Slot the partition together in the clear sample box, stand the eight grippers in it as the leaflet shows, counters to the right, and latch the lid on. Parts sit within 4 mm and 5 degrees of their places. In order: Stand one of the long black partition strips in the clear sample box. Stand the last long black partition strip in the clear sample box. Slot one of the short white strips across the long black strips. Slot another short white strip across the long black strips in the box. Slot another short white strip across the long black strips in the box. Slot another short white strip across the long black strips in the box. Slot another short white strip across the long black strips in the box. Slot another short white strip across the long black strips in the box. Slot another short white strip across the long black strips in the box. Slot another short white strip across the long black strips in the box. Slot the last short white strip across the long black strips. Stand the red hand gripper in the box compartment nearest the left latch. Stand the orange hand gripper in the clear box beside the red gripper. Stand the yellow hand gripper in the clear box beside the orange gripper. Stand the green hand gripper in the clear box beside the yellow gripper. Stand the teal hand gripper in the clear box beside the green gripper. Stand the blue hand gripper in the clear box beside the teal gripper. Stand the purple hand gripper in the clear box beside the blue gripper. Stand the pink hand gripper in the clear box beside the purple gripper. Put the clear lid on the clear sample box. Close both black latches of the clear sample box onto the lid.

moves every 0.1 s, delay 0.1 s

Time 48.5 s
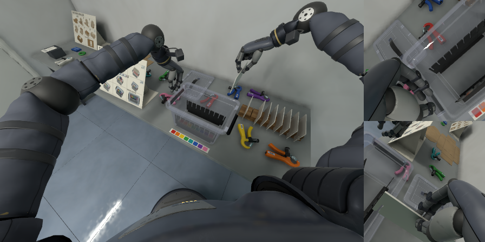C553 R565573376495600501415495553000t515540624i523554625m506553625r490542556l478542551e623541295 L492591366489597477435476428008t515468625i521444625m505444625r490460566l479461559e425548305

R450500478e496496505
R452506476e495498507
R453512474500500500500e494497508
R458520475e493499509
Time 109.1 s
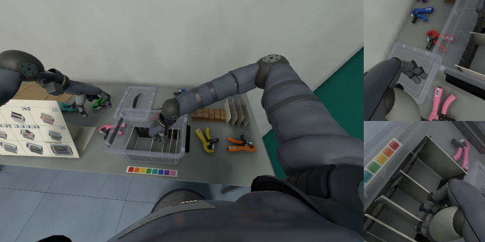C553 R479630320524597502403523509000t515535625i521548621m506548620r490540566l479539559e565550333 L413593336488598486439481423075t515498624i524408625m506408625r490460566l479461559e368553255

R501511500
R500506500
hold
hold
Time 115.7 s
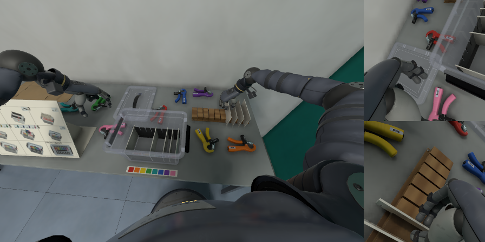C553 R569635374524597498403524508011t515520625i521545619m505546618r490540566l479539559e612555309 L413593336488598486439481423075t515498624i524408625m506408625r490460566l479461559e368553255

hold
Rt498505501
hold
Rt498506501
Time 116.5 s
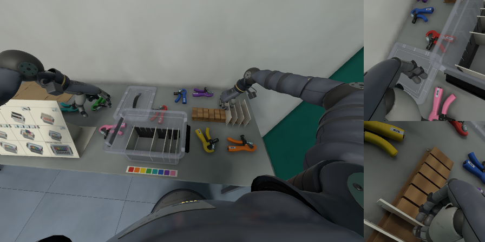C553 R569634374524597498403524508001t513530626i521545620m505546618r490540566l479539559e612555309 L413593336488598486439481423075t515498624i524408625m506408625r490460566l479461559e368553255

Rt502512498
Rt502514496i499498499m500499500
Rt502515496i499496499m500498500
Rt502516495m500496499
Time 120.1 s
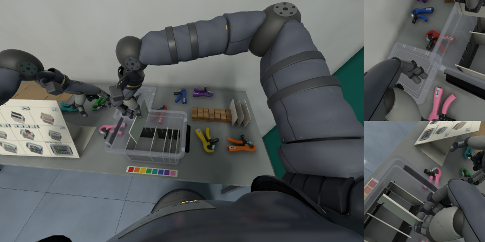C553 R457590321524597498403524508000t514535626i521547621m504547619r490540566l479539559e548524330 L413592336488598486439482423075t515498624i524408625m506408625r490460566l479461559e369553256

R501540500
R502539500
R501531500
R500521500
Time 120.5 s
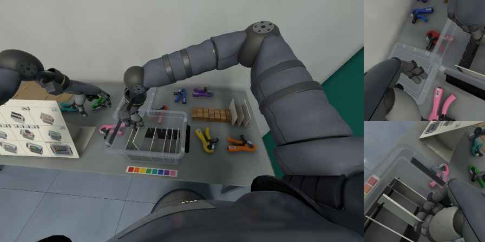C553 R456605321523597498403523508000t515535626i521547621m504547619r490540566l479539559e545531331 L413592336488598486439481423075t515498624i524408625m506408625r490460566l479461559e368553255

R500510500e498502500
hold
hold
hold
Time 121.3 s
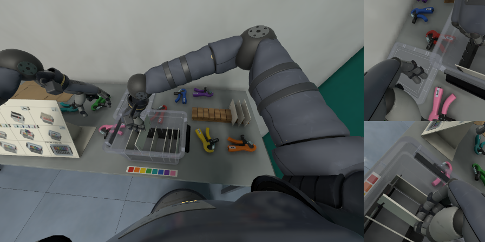C553 R456608321523597499403523508000t515535626i521547621m504547619r490540566l479539559e545533332 L413592336488598486439481423075t515498624i524408625m506408625r490460566l479461559e368553255

R500509501498496500500
R500512501499497500500
R500514500
R500514500
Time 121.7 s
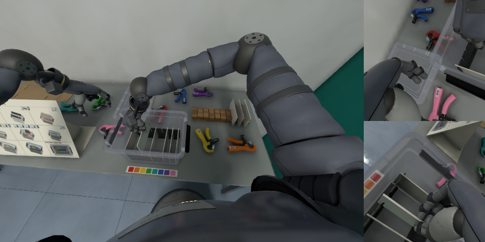C553 R456613322523597498403523503000t515535626i521547621m504547619r490540566l479539559e545536332 L413592336488598486439481423075t515498624i524408625m506408625r490460566l479461559e368553255

R500515500
R500516500
R501517500
R501518499
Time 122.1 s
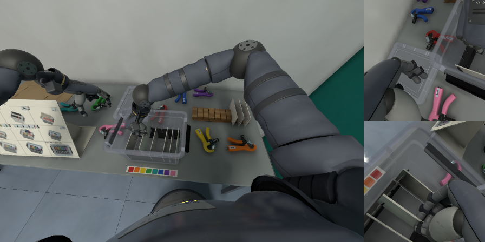C553 R456620322523597498403523503000t515535626i521547621m504547619r490540566l479539559e544540333 L413592336488598486439481423075t515498624i524408625m506408625r490460566l479461559e368553256

R500517499e496506500
R500517500
R500516500
R501517500
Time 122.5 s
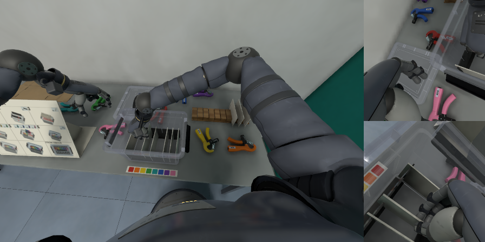C553 R456628322523597498403523503000t515535626i521547621m504547619r490540566l479539559e542544333 L413592336488598486439482423075t515498624i524408625m506408625r490460566l479461559e368553256

R501515500
R500512500
R500509500
hold
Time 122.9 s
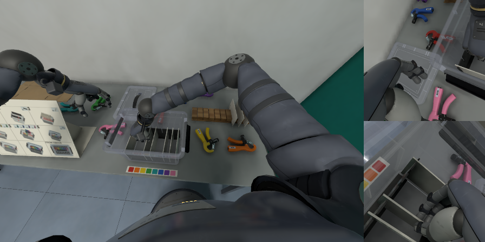C553 R456634322523597498403523503000t515535626i521547621m504547619r490540566l479539559e542549333 L413592336488598486439481423075t515498624i524408625m506408625r490460566l479461559e368553255

hold
hold
Rt500495500i500502502m499503503
Rt502497499m499505503
Rt503497499i500503502m499506504
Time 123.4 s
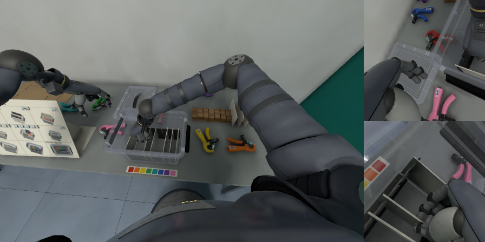C553 R456634322523597498403523503000t515532626i521548622m504547620r490540566l479539559e541549333 L413592336488598486439481423075t515498624i524408625m506408625r490460566l479461559e368553256

Rt502497499i501505502m500505503
Rt499493500m500501501
Rt498496500i500502501
Rt498499500m501499500
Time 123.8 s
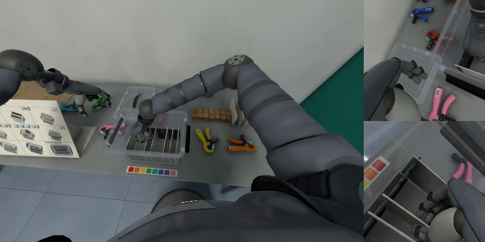C553 R457634322523597498403523503011t516527625i522553624m503552623r490540566l479539559e541549333 L413592336488598486439481423075t515498624i524408625m506408625r490460566l479461559e368553255

Rt499503500
hold
hold
hold
R500492500t500501500
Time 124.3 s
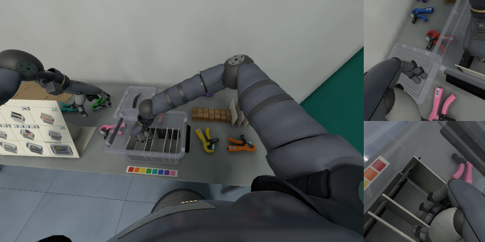C553 R457634322523597498403523503008t515529625i521552624m504552624r490540566l479539559e541549333 L413592336488598486439481423075t515498624i524408625m506408625r490460566l479461559e368553255

R500482500
R500471500e505480500
R502463500e509477500
R512461503e517477500
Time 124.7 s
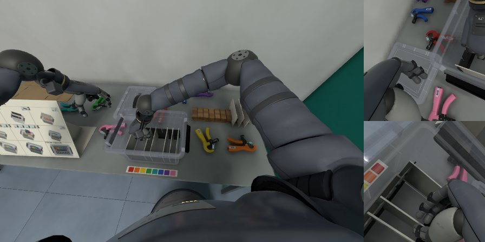C553 R457627322523597498403523503007t515530625i521552624m504552624r490540566l479539559e543545333 L413592336488598486439481423075t515498624i524408625m506408625r490460566l479461559e368553255

R523464507e528478500
R535469512e539481499
R543473515501500500500
R546475516
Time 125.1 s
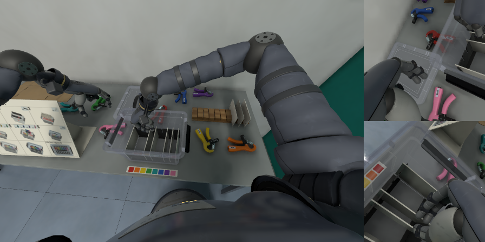C553 R468610326523597499403523503007t515530625i521552624m504552624r490540566l479539559e560534332 L413593336488598486439482423075t515498624i524408625m506408625r490460566l479461559e368553255

R546476516501500500500
R546479517e546493488
R547482518501501499500e546493485
R549486520e545499483
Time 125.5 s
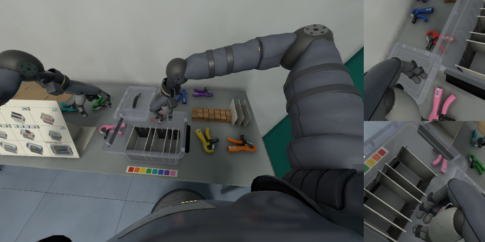C553 R488600333522598501403522504007t515530625i521552624m504552624r490540566l479539559e581531327 L413593336488598486439482423075t515498624i524408625m506408625r490460566l479461559e368553255

R549491521e543504482
R549496523e540507481
R549501524e535509481
R548506525500501499500e531512482
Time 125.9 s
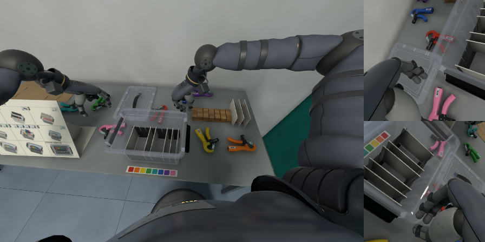C553 R507597341522597501403522505007t515530625i521552624m504552624r490540566l479539559e595532321 L413592336488598486439482423075t515498624i524408625m506408625r490460566l479461559e368553255

R547510525e528512482
R547512524e524512483
R547514523500501499500e521512484
R546516523e517511486
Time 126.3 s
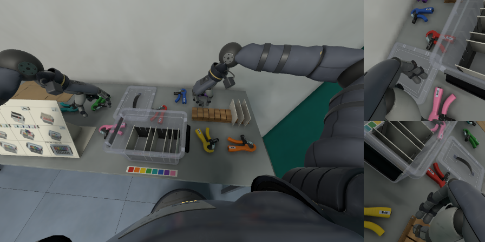C553 R528600352523597501403523505007t515530625i521552624m504552624r490540566l479539559e608538313 L413592336488598486439482423075t515498624i524408625m506408625r490460566l479461559e368553255

R546518523e513509488
R546519521499501499500
R546520520
R546522520 L500499500
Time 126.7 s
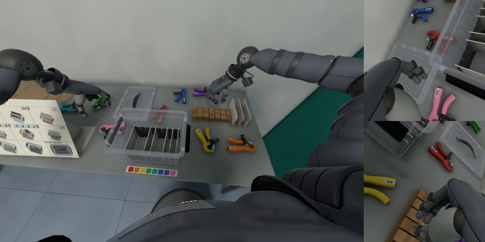C553 R549608361524597500403524507007t515530625i521552624m504552624r490540566l479539559e615542307 L413592336488598486439481423075t515498624i524408625m506408625r490460566l479461559e368552255

R545523519499500500500
R543522518499501500500e502507498
R539520516e500506501
R529514512e499504501
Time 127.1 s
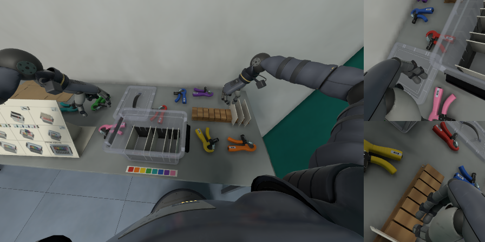C553 R571619371523597498403523508007t515530625i521552624m504552624r490540566l479539559e617548305 L413592336488598486439481423075t515498624i524408625m506408625r490460566l479461559e368553255

R518509508
R508504504
hold
R500499500
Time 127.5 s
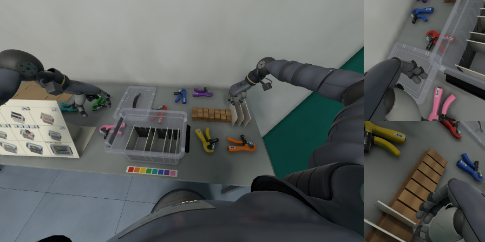C553 R578623373524597498403524507007t515530625i521552624m504552624r490540566l479539559e616549305 L413592336488598486439481423075t515498624i524408625m506408625r490460566l479461559e368553255

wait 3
Rt500491500i500497498m500497497
hold
Rt500491500i500497498
Rt500496500i500497498m500497498
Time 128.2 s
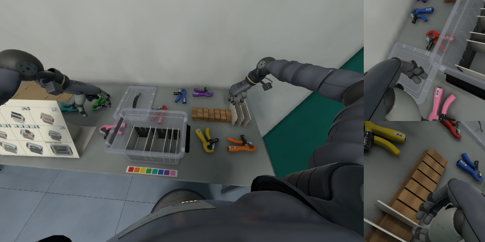C553 R578622374524597498403524507010t515524625i521550623m504549621r490540566l479539559e616549305 L413592336488598486439481423075t515498624i524408625m506408625r490460566l479461559e368553255

Ri499497498m500498498
Ri499497498m500498498
hold
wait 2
R498508500
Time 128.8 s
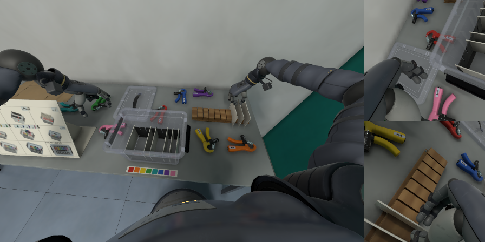C553 R578622374524597498403524507011t515521625i520546620m504547619r490540566l479539559e616549305 L413592336488598486439481423075t515498624i524408625m506408625r490460566l479461559e368553255

R496516499
R497521499
R499521500
R502518500
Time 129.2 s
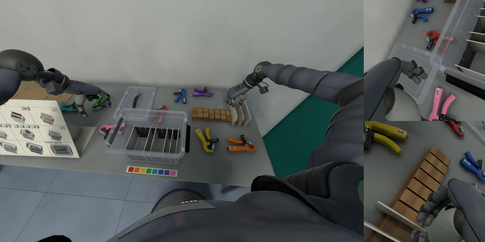C553 R577629373524597498403524508011t515520625i520546620m504547619r490540566l479539559e615551307 L413592336488598486439481423075t515498624i524408625m506408625r490460566l479461559e368553255

R503513500
R502507499
R501502499
hold
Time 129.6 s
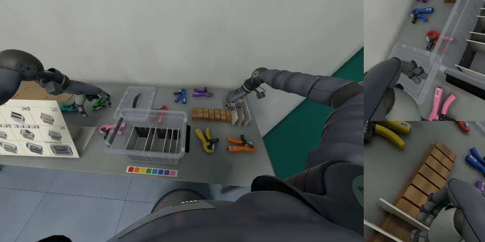C553 R577634373524597498403524507011t515520625i520546620m504547619r490540566l479539559e614553307 L413592336488598486439481423075t515498624i524408625m506408625r490460566l479461559e368553255

hold
Rt500509500
Rt498504501
Rt498504501
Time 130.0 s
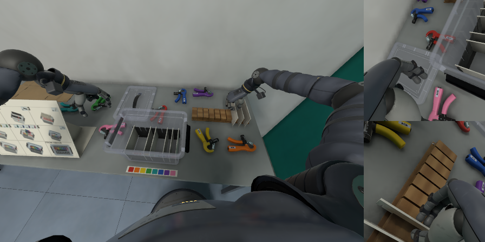C553 R578634373524597498403524507007t515524625i520546620m504547619r490540566l479539559e615553307 L413592336488598486439481423075t515498624i524408625m506408625r490460566l479461559e368553255

Rt499506501
Rt500508500
Rt501510499
Rt502510499
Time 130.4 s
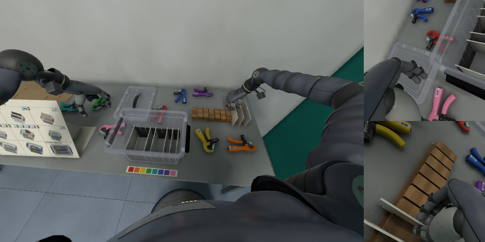C553 R578634373524597498403524507001t514530626i520546620m504547619r490540566l479539559e615553307 L413592336488598486439481423075t515498624i524408625m506408625r490460566l479461559e368553255

Rt502514497i500499500
Rt503515496i500497499m500499499
Rt502516496i500495498m501498498
Rt502516495i500494497m501496497
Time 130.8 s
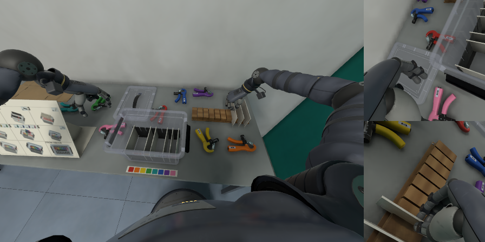C553 R578634373524597498403524508000t514535626i520548621m504548619r490540566l479539559e615553307 L413592336488598486439481423075t515498624i524408625m506408625r490460566l479461559e368553256

Rt502517494m501495496
R500499500t502516495
R500492500
R499483500
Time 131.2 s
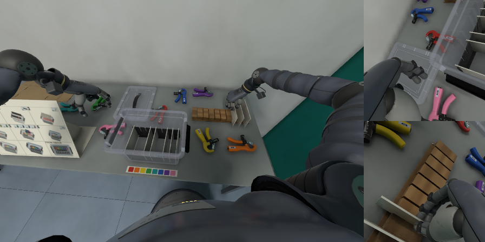C553 R578634373524597498403524507000t515535626i521547621m506548618r490540566l479539559e615553307 L413592336488598486439481423075t515498624i524408625m506408625r490460566l479461559e368553255

R494477498
R487475495500500499500e503488499
R475474491e501487498
R464474487500500499500e499488501
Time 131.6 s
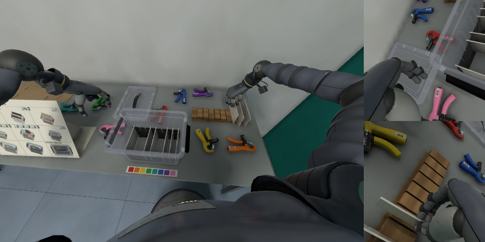C553 R572623371524597498403525508000t515535626i521547621m506548618r490540566l479539559e616548306 L413592336488598486439481423075t515498624i524408625m506408625r490460566l479461559e368553255

R458474484499499499500e496489504
R456473484500499498500e493488507
R456472484500499498500e491489509
R456472484e489488510
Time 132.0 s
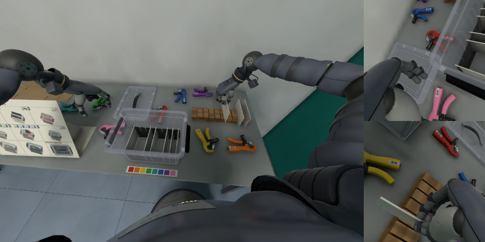C553 R553611364527596499404527506000t515535626i521547621m506548618r490540566l479539559e614543308 L413593336488598486439481423075t515498624i524408625m506408625r490460566l479461559e368553255

R456473483500499499500e487486511
R456472483e485486512
R457471483e482484513
R458472482499499500500e480483513
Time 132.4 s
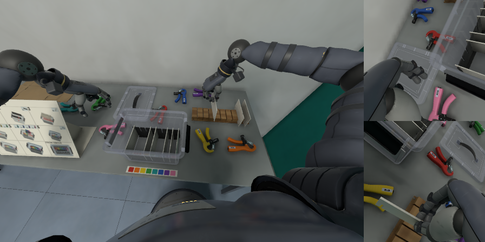C553 R536600358528596499404528505000t515535626i521547621m506548618r490540566l479539559e609539312 L413592336488598486439481423075t515498624i524408625m506408625r490460566l479461559e368553255

R458471481e478482513
R459471480500500500500
R459471479
R460471479500500500500
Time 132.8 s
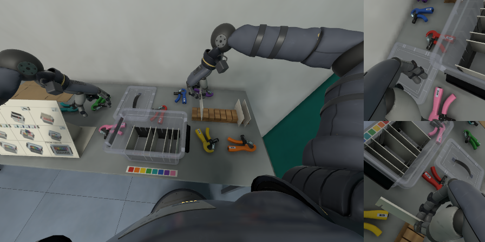C553 R516586349529596499404529505000t515535626i521547621m506548618r490540566l479539559e597529319 L413592336488598486439481423075t515498624i524408625m506408625r490460566l479461559e368553255

R460471479e472479509
R459473478e471479508
R456478478500501501500e468481508
R454485478500501502500e465482507
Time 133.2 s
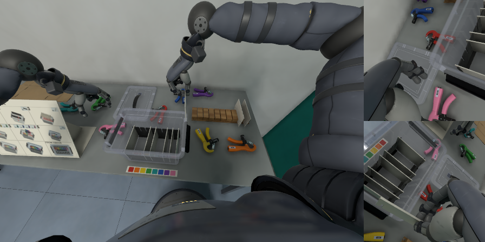C553 R498575339529596499404529505000t515535626i521547621m506548618r490540566l479539559e584520323 L413592336488598486439481423075t515498624i524408625m506408625r490460566l479461559e368553256

R452494479
R451501480500501502500
R451508482
R452514483500501502500e457499506
